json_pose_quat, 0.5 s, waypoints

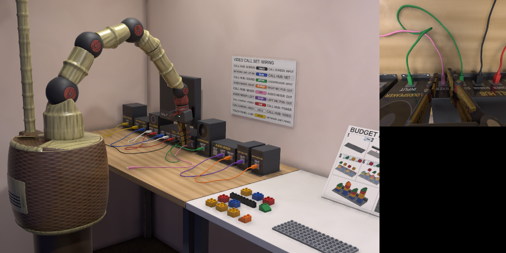R 725 15 854, 16 -1 -99, 6 100 0, 25. Base. Camera -852 -1718 1451, 66 72 -21, 74 -68 0
{"arm": {"position": [0.725, 0.015, 0.854], "rotation": [0.083, 0.029, 0.996, -0.002], "gripper": 0.025}, "base": [0.000, 0.000, 0.000]}

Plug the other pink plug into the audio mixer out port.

{"arm": {"position": [0.677, 0.010, 0.936], "rotation": [0.084, -0.102, 0.991, 0.008]}}
